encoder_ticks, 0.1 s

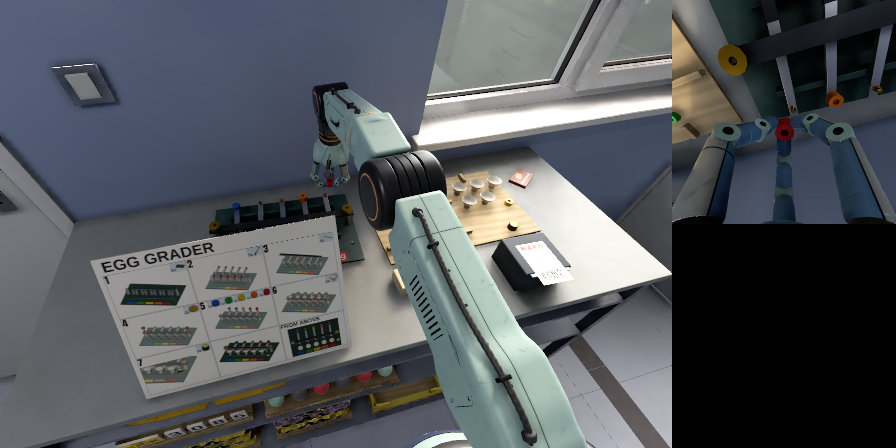R joints -2 65 32 0 72 -39, 725 25 108, 10 0 -99, 75 66 8, 15, tips 0 -15 146, 14 8 146, -13 8 145. Torso joints 313. Base. Head -15 48. Camera 45 190 704, 65 -17 -74, -26 -97 0
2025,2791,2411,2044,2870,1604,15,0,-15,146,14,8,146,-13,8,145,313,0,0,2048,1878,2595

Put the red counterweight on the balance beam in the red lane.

2012,2830,2370,2042,2865,1595,0,0,-2,140,-3,-2,136,3,-1,137,313,0,0,2048,1878,2594
